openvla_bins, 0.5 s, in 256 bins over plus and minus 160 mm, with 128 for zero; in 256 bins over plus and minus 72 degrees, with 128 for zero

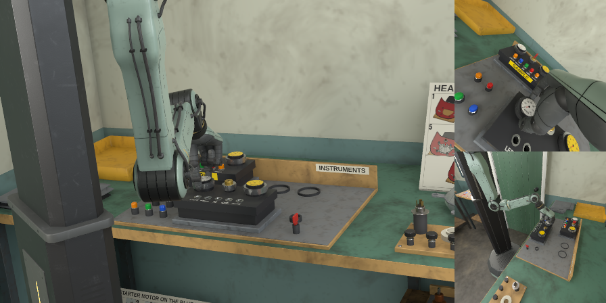R -63 71 1994, 9 95 29, 33 -30 90, 33, tips 19 20 149, 19 92 150, 8 54 76, -13 52 68. Base. Camera 747, -9 -95 -29

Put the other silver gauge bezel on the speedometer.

128 128 127 134 188 146 41 128 128 128 128 128 128 128 128 128 128 128 128 128 128 128
